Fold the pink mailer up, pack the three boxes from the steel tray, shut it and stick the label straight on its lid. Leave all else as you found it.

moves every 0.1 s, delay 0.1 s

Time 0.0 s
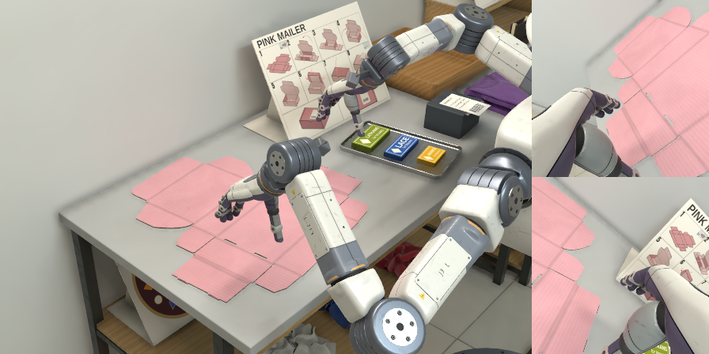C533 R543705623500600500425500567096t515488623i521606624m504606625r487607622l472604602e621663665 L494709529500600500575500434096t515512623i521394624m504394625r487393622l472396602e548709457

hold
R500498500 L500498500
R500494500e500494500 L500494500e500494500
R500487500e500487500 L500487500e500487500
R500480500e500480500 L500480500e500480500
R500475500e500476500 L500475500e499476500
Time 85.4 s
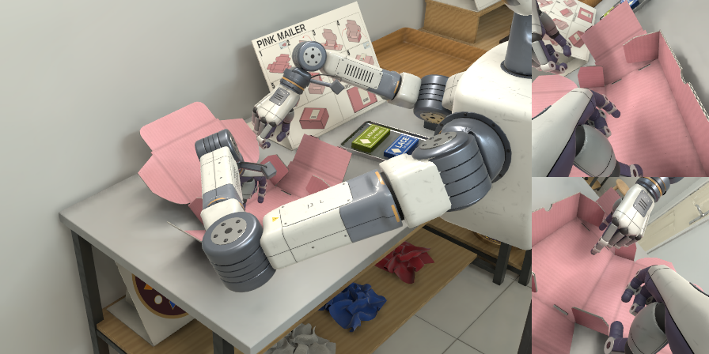C533 R503714614485599507436496423016t517525607i517569607m506543574r490540566l479539560e599693630 L491731569500600500456500410049t515497624i515409625m507456574r490460566l479461559e491680469

L500527499
L500519500
L500514500
L500515499
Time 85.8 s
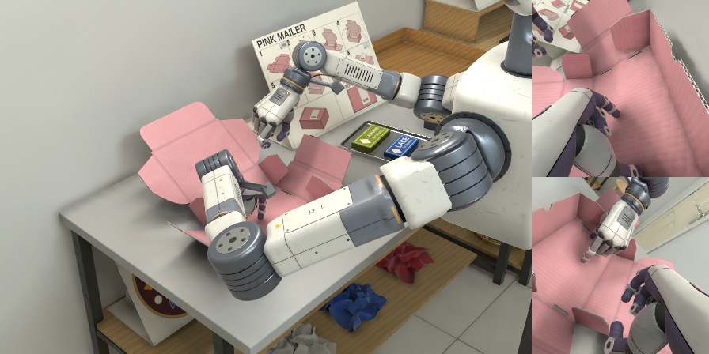C533 R503714613485599507436496423016t517525607i517569607m506543574r490540566l479539560e599693630 L491739569500600500456500410049t515498624i515410625m507456574r490460566l479461559e492683469

R499502501 L500518499t500498500
hold
L499518498
Lt499496501i499497500
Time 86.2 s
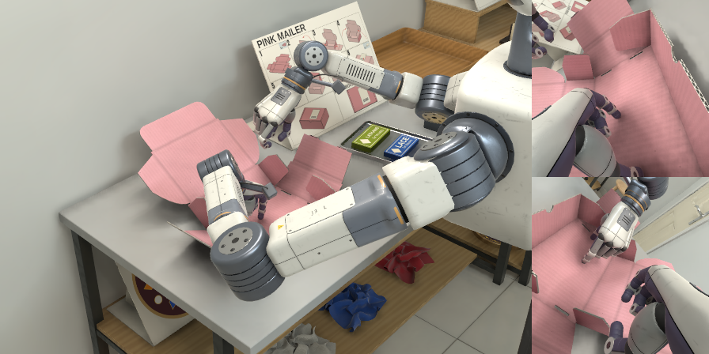C533 R503714613485599507436496423016t517525607i517569607m506543574r490540566l479539560e599693630 L491739569499600501456501410050t515499624i515412625m507456574r490460566l479461559e492683470

Lt499495501
hold
Lt499494501i499496500
hold
R497501502 Lt499493501
L499518498499500499500i499495500
Lt499493500
Lt499492500
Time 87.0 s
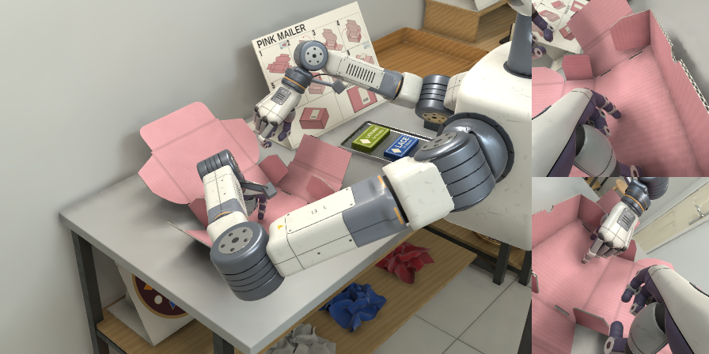C533 R503714613485599507436496423016t517525607i517569607m506543574r490540566l479539560e599693630 L491739569499600501455500410050t515499624i515411625m507456574r490460566l479461559e492683470

R497502502 Li499495500
Li499495500
R497507503 Lt499492501
R496516503 Lt499492501
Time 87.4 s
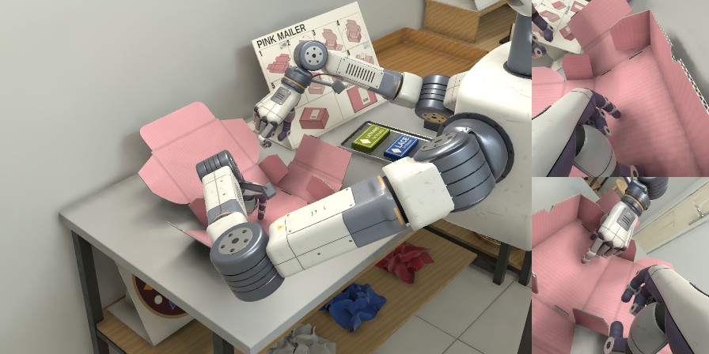C533 R503714613485599507436496423016t517525607i517569607m506543574r490540566l479539560e599693630 L491739569500600501455501410049t515498624i515410626m507456574r490460566l479461559e492683470

R496523503 Li499495499
R495525503 Lt499491501
R495524504
R495524504 Li499494499
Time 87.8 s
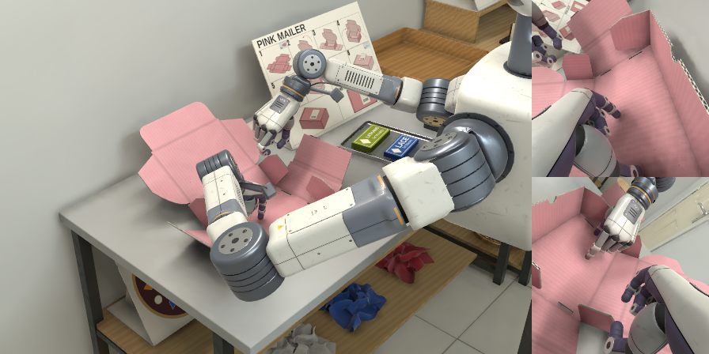C533 R502721614485599507436496423016t517525607i517569607m506543574r490540566l479539560e600696628 L491739569499600501456500410049t515498624i515410625m507456574r490460566l479461559e492683470

R496519504
R497511503
hold
hold
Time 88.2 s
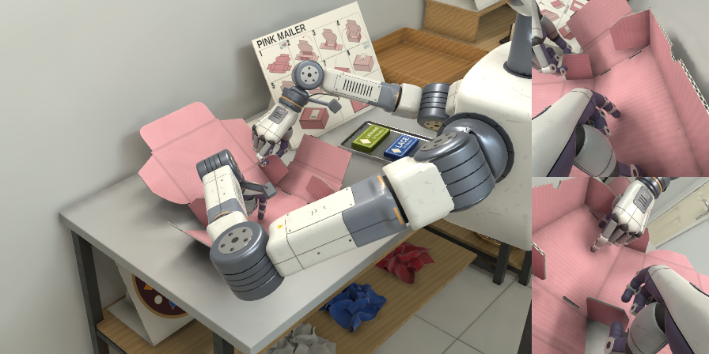C533 R502727614485599507436496423016t517525607i517569607m506543574r490540566l479539560e600697627 L491739569499600500456500410049t515497624i515410625m507456574r490460566l479461559e492683470

Rt500505500i500495500 Lt498490500
hold
Ri500495500
Ri500495500 Li499495500
Rt500501500i500495500
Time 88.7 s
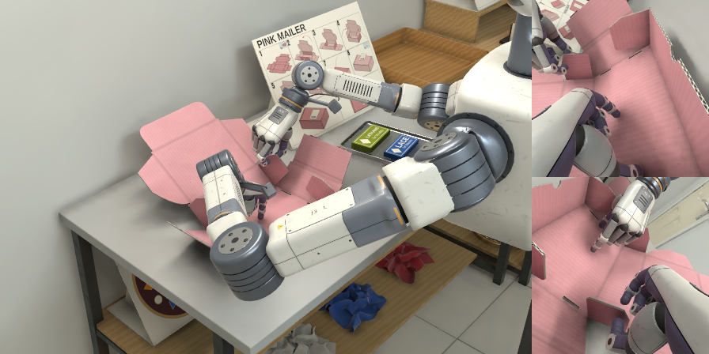C533 R502727614485599507436496423009t517530607i518564608m506543574r490540566l479539560e600697627 L491739569499600500456500410049t515497624i515410625m507456574r490460566l479461559e492683470

Rt500502500i500495500
Rt500503500i500495500
Rt500504500i500495500
Ri500495500
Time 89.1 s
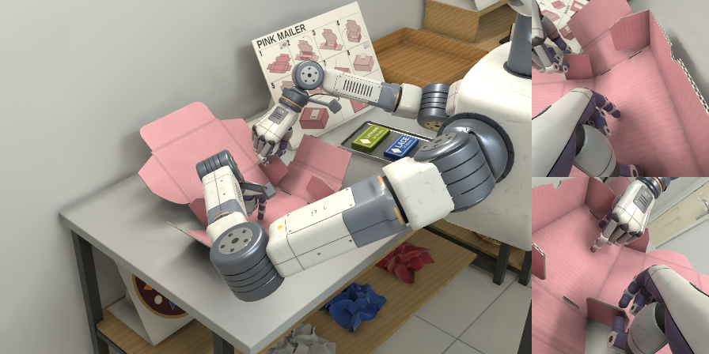C533 R502727614485599507436496423003t517533607i518558608m506543574r490540566l479539560e600697627 L491739569500600501456500410049t515497624i515410625m507456574r490460566l479461559e492683470

Rt501503500i501495500
Rt500503500i500495500
Rt500503500i500497500
R499503501501500499500t500504499
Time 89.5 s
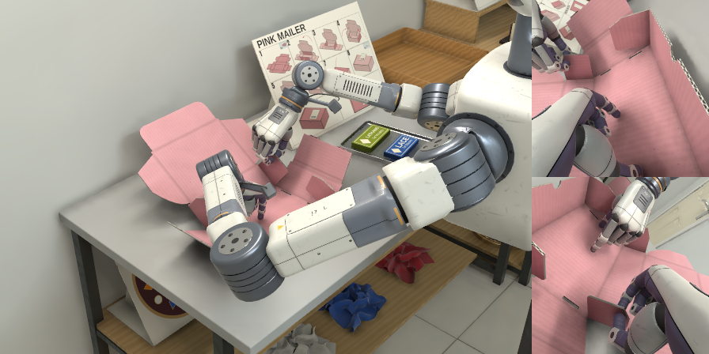C533 R502727614485599507436496423000t517536607i519552608m506543574r490540566l479539560e600697627 L491739569500600501456500410049t515497624i515410625m507456574r490460566l479461559e492683470

R503503495503502499500t501503497i501495497r500500499l500500499 Lt498490500
R508503488505504498500t502511492i503488491m500500497r500500497l500500498
R512505485506504500500t503517488i505482486l501500497
R512507485506505502500t502519487i504482485m500500497r500500497 Li499496499
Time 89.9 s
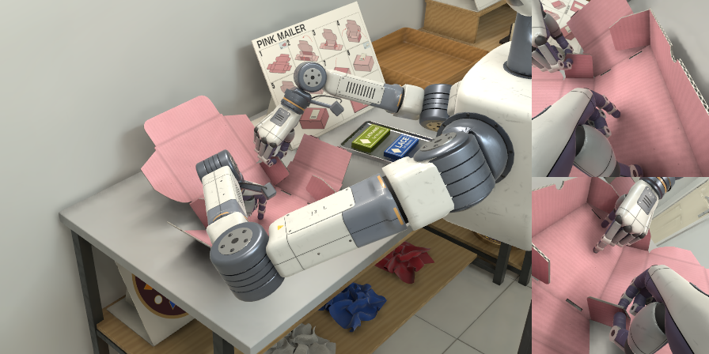C533 R505727611487598512433500425000t518537606i519551608m506543572r490540565l479539558e603699628 L491739569500600501456501410049t515497624i515410625m507456574r490460566l479461559e492683470

R512510484506508503500t503520487i505481485m500500497r500500497l501501497 Lt498490501
R510513484506510503500m500500497r500500497
R508515485504510504500m500500497r500500497l500500498
R507515488502509504500m500500497r500500497l500500498 Lt498489501
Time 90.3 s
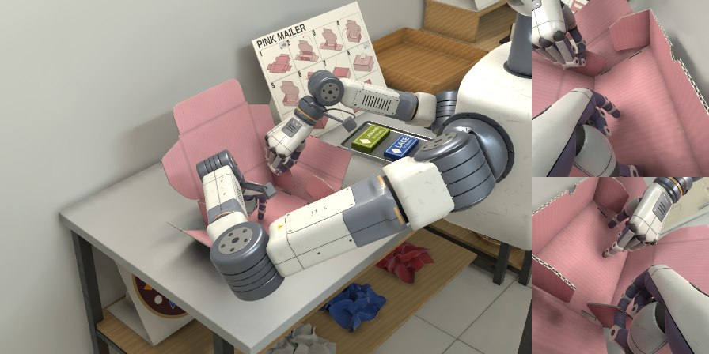C533 R509729605483596522426503433000t518538606i519551608m507543569r490540561l479540555e611704626 L491739569499600500456500410049t515497624i515410625m507456574r490460566l479461559e492683470

R505514493500505503500
R502512497499502501500m500500497r500501497l500501498 Lt499489501
R500513500
R499516501
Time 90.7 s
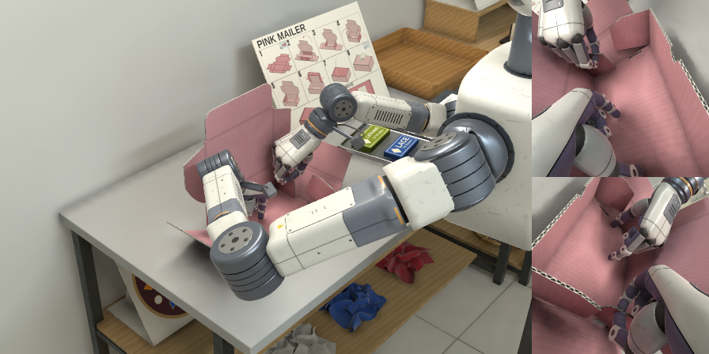C533 R512732602480595524422499438000t518538606i519551608m507544565r490541558l479540552e615707625 L491739569499600500456500410049t515497625i515410625m507456574r490460566l479461559e492683470

Rt502520487m500501498r499501499l500501499 Lt499489500
R499515502 Lt499489500i500496500
R499514502499500498500
Rr500502499
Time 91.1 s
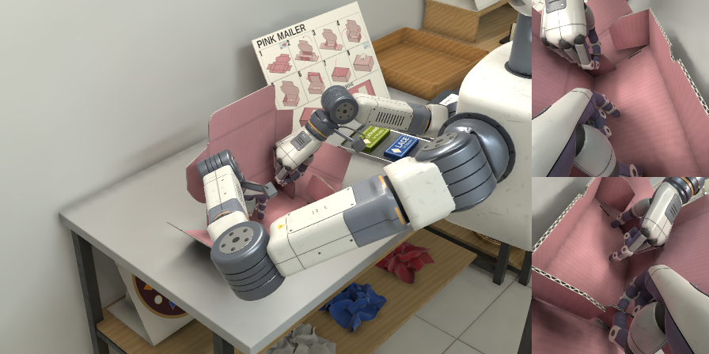C533 R512733602479595524422498438000t518537605i519551608m507545563r490542556l478542551e615707624 L491739569499600500456500410049t515496624i515409625m507456574r490460566l479461559e492683470

Lt499490500i500496500
L500508500t499492500i500494500
L500491500t499493500i500496500e497493497
L502473499t502495496i501509490e494485494
R500514503 L504457497t503494488i501513488
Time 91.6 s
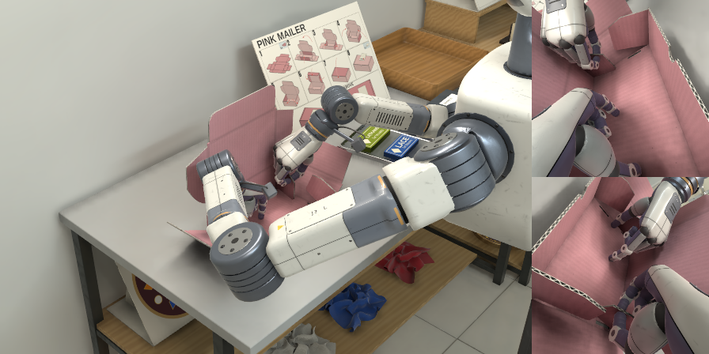C533 R511733602479595523422498438000t518537605i519551607m507545563r490543556l478542551e615707625 L491737568500600500456500410044t514491624i515406625m507456574r490460566l479461559e491681469

L505457491501500497500t501494483i501513484
L502466486502501493500t500494487i501510491
L496479482504501487500t500491493i501510495
L492489479506501483500t500495499i501504498
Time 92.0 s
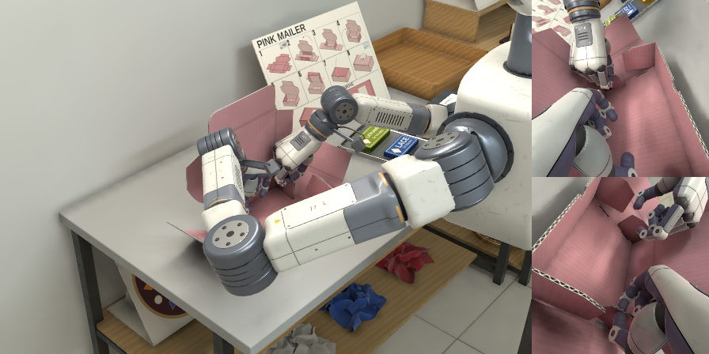C533 R511733602479595524422498438000t518537605i519551607m507545563r490543556l478542551e615707624 L493722564505600502455504411027t516483607i516425608m507456574r490460566l479461559e490676462

L489495477507501480500t501487496i502512495m500500497r500500497l500500498
L488497476507502480500t500499500i500502501m499500500r499500500l500500501
L489499478507502481500t501501500i500500502r500500501l500500501
L491503481506502483500t500502500i500500501m500500501r500500501l500500501
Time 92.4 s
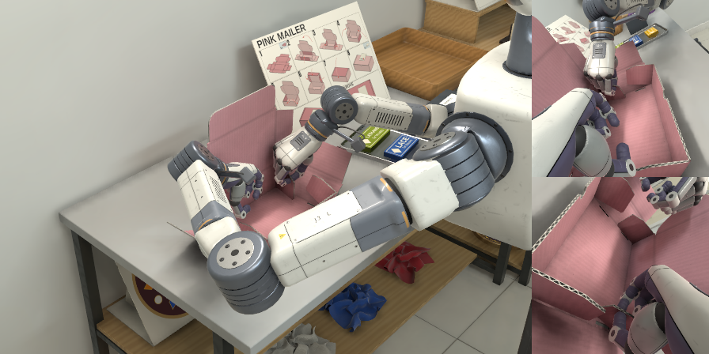C533 R511733602479595524422498438000t518537605i519551607m507545563r490543556l478542551e615707624 L491718555530595512457524413014t517474606i517433607m506456573r490460565l479461559e493679455

L493511487504501488500t500500501i500499500m500500501
L495519494t500499500
L498525500500500498500e502507503
L499527502499500499500
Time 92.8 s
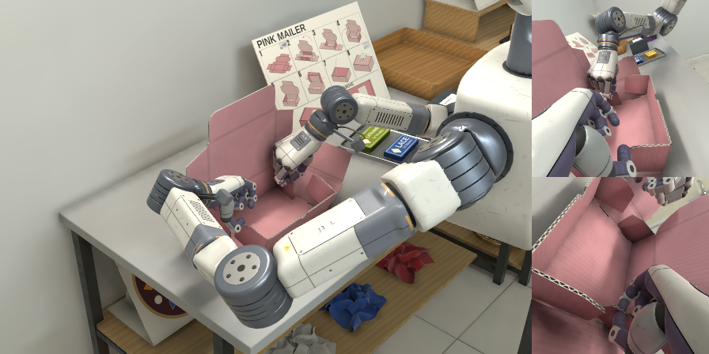C533 R511733602479595524422498438000t518537605i519551607m507545563r490543556l478542551e615707624 L489722550543589516460535415016t517475606i517431607m506456574r490460566l479461560e495683454

L499521502
hold
L498504501
hold
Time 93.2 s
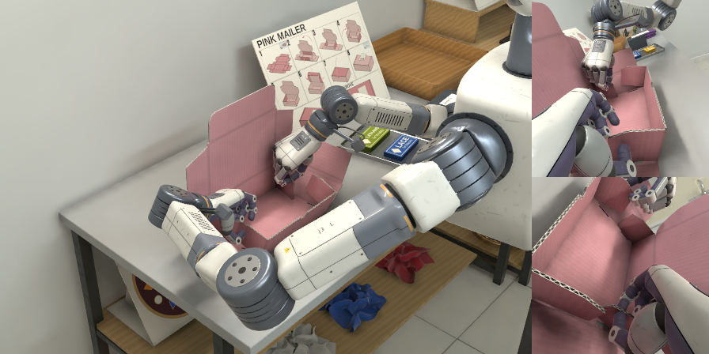C533 R511733602479595524422498438000t518537605i519551607m507545563r490543556l478542551e615707624 L490728550543589516460534415016t517475606i517431607m506456574r490460566l479461560e495684455

hold
R500515503 L500504501
R500516502 L501505502t500495500i500505500
hold
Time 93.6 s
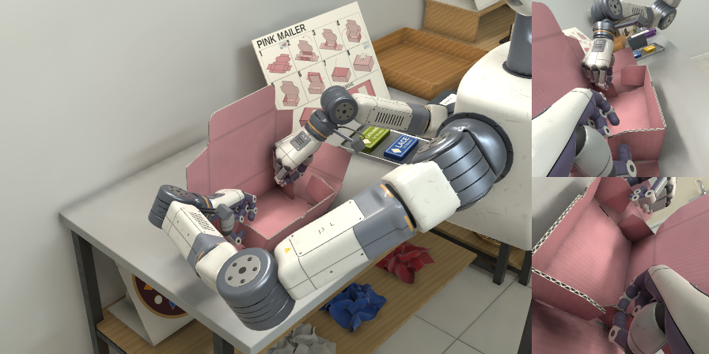C533 R511733602479595524422498438000t518537605i519551607m507545563r490543556l478542551e615707624 L490729550543589516460534415014t517474606i517432608m506456573r490460566l479461560e496685455

Li500505500
Li501505500
Lt500503500i501505500
Li501505500
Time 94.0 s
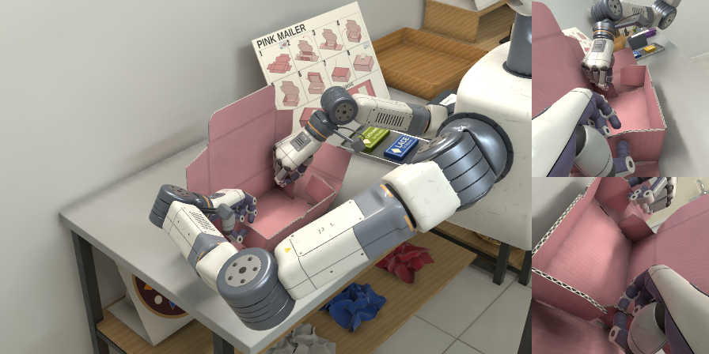C533 R511733602479595524422498438000t517537605i519551607m507545563r490543556l478542551e615707624 L490729551543589516460534415008t517471606i518439608m506456573r490460566l479461560e495685455

Lt500503500i500505500
R500515503 Li500505500
Li500505500
Li501505500
